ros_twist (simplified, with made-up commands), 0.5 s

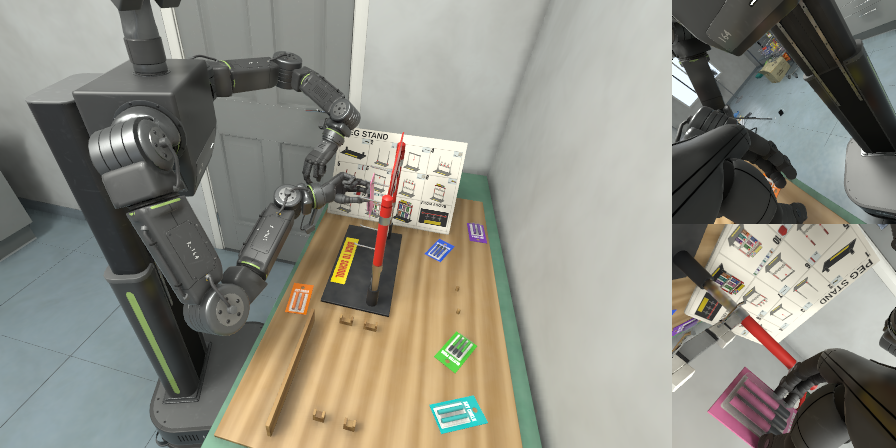R 509 -33 252, 94 -33 5, 33 94 3, 32, tips 12 16 104, 19 61 105, 5 61 105, -8 36 47, -18 35 42. L 381 114 212, -6 -6 -100, 73 68 -9, 21, tips 12 -23 105, 20 -57 106, 5 -57 105, -8 -34 55, -18 -33 50. Base. Camera 348 -750 706, 9 79 -60, 100 -9 4

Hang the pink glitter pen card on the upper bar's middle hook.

right_twist: {linear: {x: 0.014, y: -0.005, z: -0.006}, angular: {x: 0.00, y: 0.00, z: 0.00}}
right_gripper: {position: 0.017}
right_thumb: {thumb_x: 0.000, thumb_y: 0.000, thumb_z: 0.000}
right_index: {index_x: 0.000, index_y: 0.000, index_z: 0.000}
right_middle: {middle_x: 0.000, middle_y: 0.000, middle_z: 0.000}
right_ring: {ring_x: 0.000, ring_y: 0.000, ring_z: 0.000}
right_little: {little_x: 0.000, little_y: 0.000, little_z: 0.000}
left_twist: {linear: {x: 0.000, y: 0.000, z: 0.000}, angular: {x: 0.00, y: 0.00, z: 0.00}}
left_gripper: {position: 0.021}
left_thumb: {thumb_x: 0.000, thumb_y: 0.000, thumb_z: 0.000}
left_index: {index_x: 0.000, index_y: 0.000, index_z: 0.000}
left_middle: {middle_x: 0.000, middle_y: 0.000, middle_z: 0.000}
left_ring: {ring_x: 0.000, ring_y: 0.000, ring_z: 0.000}
left_little: {little_x: 0.000, little_y: 0.000, little_z: 0.000}
cmd_vel: {linear: {x: 0.000, y: 0.000}, angular: {z: 0.000}}
